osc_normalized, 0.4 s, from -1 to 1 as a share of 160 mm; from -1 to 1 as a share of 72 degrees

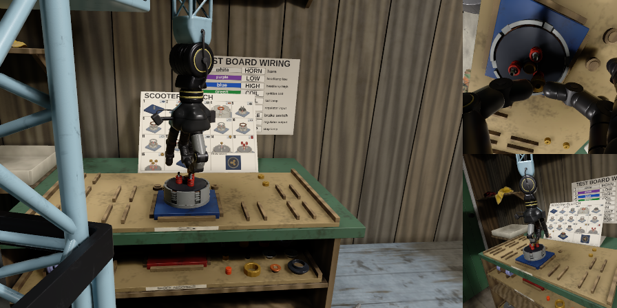R 549 -70 113, 0 0 -100, 80 59 0, 12, tips 0 -21 158, 30 95 176, 0 14 160, -30 95 176. Camera -282 -303 405, 95 15 -28, 16 -99 4

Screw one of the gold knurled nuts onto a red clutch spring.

[0.001, -0.019, -0.001, 0.000, -0.001, -0.698, 1.00, 0.000, 0.000, 0.000, 0.000, 0.000, 0.000, 0.000, 0.000, 0.000, 0.000, 0.000, 0.000]
